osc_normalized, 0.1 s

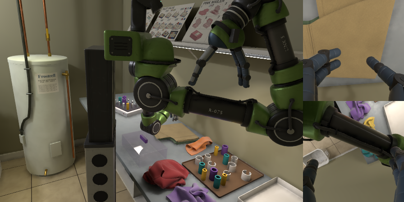R 233 -343 1480, 0 0 -100, 100 0 0, 126, tips 0 -75 146, 12 74 147, -12 74 147. L 365 551 983, 0 0 -100, -19 98 1, 46, tips 0 32 145, 12 -31 146, -12 -31 146. Base. Camera -27 -843 1590, 14 94 -32, 99 -14 5

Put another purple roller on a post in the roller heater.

[0.000, 0.000, 0.000, 0.000, 0.000, 0.000, -1.00, 0.000, 0.000, 0.000, 0.000, 0.000, 0.000, 0.000, 0.000, 0.000, 0.099, -0.110, -0.011, 0.007, 0.003, -0.031, 0.28, 0.000, 0.000, 0.000, 0.000, 0.000, 0.000, 0.000, 0.000, 0.000, 0.000, 0.000, 0.000]
